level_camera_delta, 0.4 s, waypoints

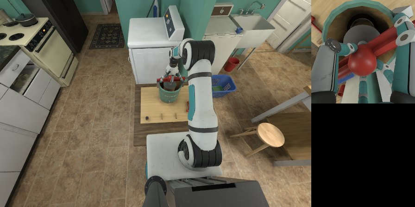R 136 753 699, -1 100 0, -6 0 100, 50, tips 0 -32 145, 89 -29 145, 18 26 146, -20 27 146, -98 -32 142. Base. Camera 1039, 0 86 50, 100 0 0

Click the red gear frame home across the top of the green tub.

R501509499500501498485t500531482i500500500m486477487r515472484l498499498 B500500500
